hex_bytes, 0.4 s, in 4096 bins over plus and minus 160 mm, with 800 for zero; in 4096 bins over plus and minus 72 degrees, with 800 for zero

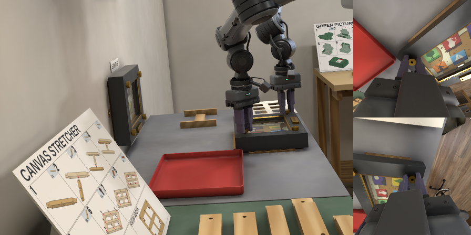R 342 397 1747, 0 100 0, 98 0 22, 20. L 170 396 1540, 0 100 0, 82 0 57, 21. Base. Camera 1349, -2 22 98, 100 10 0

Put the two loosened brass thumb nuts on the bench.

8018027D08028025CEFEF8037FB7D68018015D4FFF800800800
